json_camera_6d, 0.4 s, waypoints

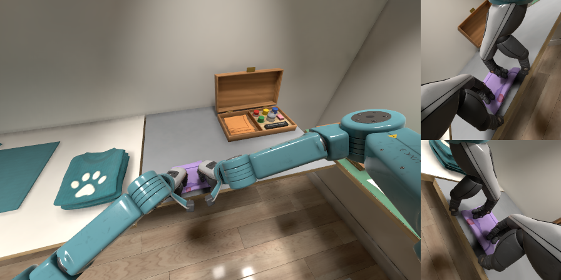R -9 156 569, -2 71 71, -57 -59 57, 37, tips 15 21 124, 21 72 125, 4 74 125. L -100 174 552, 1 70 71, -13 71 -69, 37, tips 15 -21 124, 21 -72 125, 4 -73 125. Base. Head -14 43. Camera 522, 0 -73 -69
{"right": {"position": [-0.009, 0.156, 0.569], "rotation": [-0.819, 0.396, -0.416, -0.574, -0.587, 0.571], "gripper": 0.037, "thumb": [0.015, 0.021, 0.124], "index": [0.021, 0.072, 0.125], "middle": [0.004, 0.074, 0.125]}, "left": {"position": [-0.100, 0.174, 0.552], "rotation": [0.992, 0.087, -0.092, -0.126, 0.709, -0.694], "gripper": 0.037, "thumb": [0.015, -0.021, 0.124], "index": [0.021, -0.072, 0.125], "middle": [0.004, -0.073, 0.125]}, "base": [0.000, 0.000, 0.000], "head": [-0.249, 0.759]}

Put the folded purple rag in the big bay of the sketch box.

{"right": {"position": [-0.001, 0.188, 0.558], "rotation": [-0.820, 0.393, -0.416, -0.512, -0.828, 0.227], "gripper": 0.036, "thumb": [0.015, 0.021, 0.124], "index": [0.021, 0.072, 0.126], "middle": [0.005, 0.071, 0.125]}, "left": {"position": [-0.094, 0.202, 0.541], "rotation": [0.992, 0.085, -0.089, -0.109, 0.939, -0.326], "gripper": 0.037, "thumb": [0.015, -0.021, 0.125], "index": [0.021, -0.072, 0.125], "middle": [0.004, -0.072, 0.125]}, "base": [0.000, 0.000, 0.000], "head": [-0.250, 0.759]}
